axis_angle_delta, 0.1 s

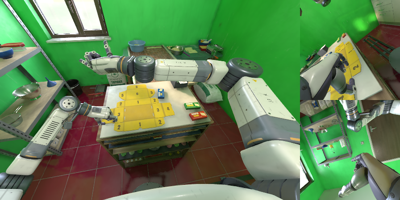R 562 144 426, 77 51 39, -35 84 -40, 72, tips 15 -12 123, 15 106 124, 6 44 74, -10 40 66, -21 39 59. L 471 174 61, 0 -17 -99, 0 99 -17, 28, tips 16 -17 107, 16 -77 108, 6 -44 74, -10 -40 66, -21 -39 60. Base. Head -9 46. Camera 130 -12 577, 69 -10 -72, -15 -99 0

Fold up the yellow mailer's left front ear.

right position: 4.1 -1.9 -1.3; rotation: 0.38 0.83 -0.40 20.1; thumb: 0.0 0.0 0.0; index: 0.0 0.0 0.0; middle: 0.0 0.0 0.0; ring: 0.0 0.0 0.0; little: 0.0 0.0 0.1
left position: 0.0 0.0 -0.1; gripper: 2.8; thumb: 0.0 -0.1 0.0; index: -0.1 0.0 0.0; middle: 0.0 0.0 -0.1; ring: 0.0 0.0 0.0; little: 0.0 0.0 0.0
base: 0.0 0.0 0.0
head: 0.1 0.0
